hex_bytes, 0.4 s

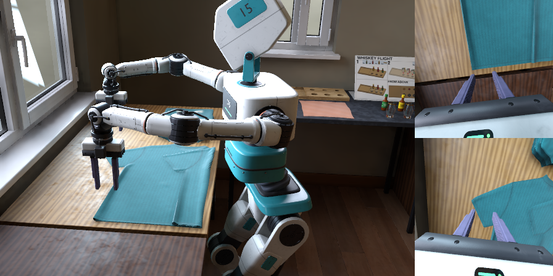R -407 727 1796, 0 100 0, 100 0 -7, 52. L -327 727 1274, 0 100 0, 100 0 -7, 51. Base. Camera 1651, 1 39 92, 100 -2 0

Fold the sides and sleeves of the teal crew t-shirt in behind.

83A74295E80080080098E81E74395C800800800996800800800
